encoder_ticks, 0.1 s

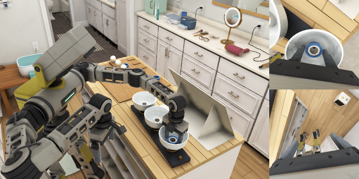R joints 111 46 -87 116 -69 100 -108, 360 -161 211, 0 0 -100, 0 -100 0, 110. L joints 90 11 -88 49 -91 92 -76, 584 92 88, 0 -1 -100, 91 -41 0, 61. Torso joints 431. Base. Camera 669 -701 881, -28 79 -55, 94 33 0
3307,2576,1063,3370,1264,3184,820,110,3078,2168,1045,2606,1017,3090,1189,61,431,0,0,2048

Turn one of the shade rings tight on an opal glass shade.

3307,2576,1063,3370,1264,3184,820,110,3077,2169,1046,2610,1014,3089,1503,61,431,0,0,2048
